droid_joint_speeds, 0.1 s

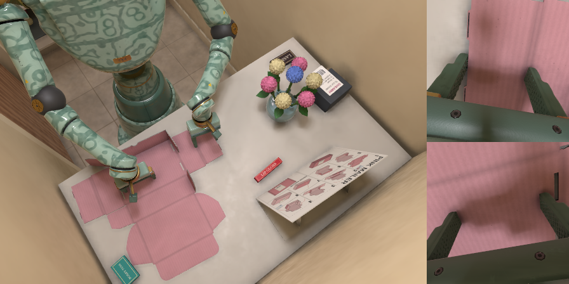R joints 52 2 -61 45 71 -92 56, 514 -77 15, 1 0 -100, 15 -99 0, 100. L joints 20 26 -39 94 53 -96 70, 433 199 16, 24 -3 -97, 7 -100 5, 72. Torso joints 441. Base. Camera 859 106 1148, -34 10 -94, 31 95 -1

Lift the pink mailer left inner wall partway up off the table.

[0.00, -0.01, 0.00, -0.01, 0.00, 0.00, 0.00, 0.09, -0.20, 0.05, 0.00, 0.19, -0.49, 0.34, 0.14, 0.37, 0.000, 0.000, 0.000, 0.00]
